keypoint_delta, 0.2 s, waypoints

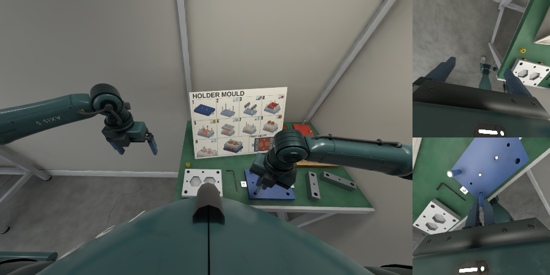R 189 452 196, 0 100 0, 86 0 -52, 11. L -243 396 295, 0 100 0, 100 0 -1, 110. Base. Camera 556, 0 74 67, 100 0 0

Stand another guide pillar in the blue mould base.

R500501499508499494490499506 L500500500
